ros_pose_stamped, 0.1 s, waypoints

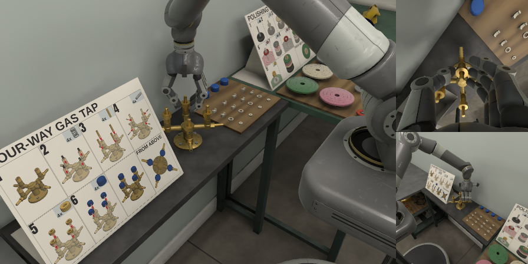R 632 -63 113, 0 0 -100, -77 -64 0, 27, tips 0 -26 176, 30 24 178, 0 24 178, -30 22 178. Base. Camera 8 666 727, 49 -62 -61, -79 -62 0
pose: {position: {x: 0.6317, y: -0.0630, z: 0.1130}, orientation: {x: -0.904, y: 0.427, z: 0.001, w: 0.001}}
gripper: {position: 0.0270}
thumb: {thumb_x: 0.0000, thumb_y: -0.0261, thumb_z: 0.1764}
index: {index_x: 0.0303, index_y: 0.0237, index_z: 0.1775}
middle: {middle_x: 0.0000, middle_y: 0.0242, middle_z: 0.1782}
ring: {ring_x: -0.0303, ring_y: 0.0220, ring_z: 0.1780}
base: {forward: 0.0000, left: 0.0000, turn_left: 0.000}

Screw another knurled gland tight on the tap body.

pose: {position: {x: 0.6307, y: -0.0636, z: 0.1124}, orientation: {x: -0.904, y: 0.427, z: 0.001, w: 0.000}}
gripper: {position: 0.0086}
thumb: {thumb_x: 0.0000, thumb_y: -0.0022, thumb_z: 0.1654}
index: {index_x: 0.0303, index_y: 0.0127, index_z: 0.1735}
middle: {middle_x: 0.0000, middle_y: 0.0132, middle_z: 0.1742}
ring: {ring_x: -0.0303, ring_y: 0.0121, ring_z: 0.1740}
base: {forward: -0.0002, left: 0.0000, turn_left: 0.001}
